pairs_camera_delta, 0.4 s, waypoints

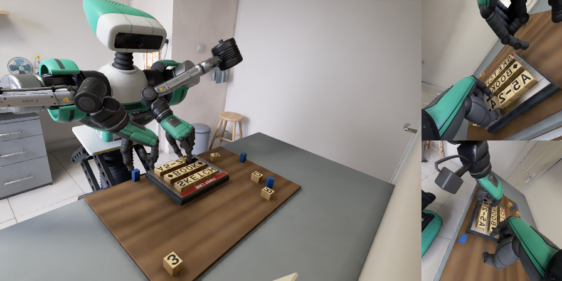R -183 64 626, -11 90 41, 85 -13 51, 24, tips 15 20 124, 15 74 126, 6 44 74, -10 40 66, -21 40 59. L -84 53 767, 23 86 46, -74 -15 66, 14, tips 15 -27 124, 15 -66 125, 6 -45 63, -10 -42 56, -22 -41 51. Base. Camera 429, 10 -91 -41

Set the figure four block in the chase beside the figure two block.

R: position x=+0 y=+0 z=+0 grip=+1 thumb thumb_x=+0 thumb_y=+0 thumb_z=+0 index index_x=+0 index_y=+0 index_z=+0 middle middle_x=+0 middle_y=+0 middle_z=+0 ring ring_x=+0 ring_y=+0 ring_z=+0 little little_x=+0 little_y=+0 little_z=+0 | L: position x=-2 y=+8 z=+0 rotation rx=+4.4 ry=-1.7 rz=+4.8 grip=-14 thumb thumb_x=+1 thumb_y=-14 thumb_z=-4 index index_x=+2 index_y=+13 index_z=-4 middle middle_x=+0 middle_y=+0 middle_z=+0 ring ring_x=+0 ring_y=+0 ring_z=+0 little little_x=+0 little_y=-1 little_z=+0 | base forward=+0 left=+0 turn_left=+0.0
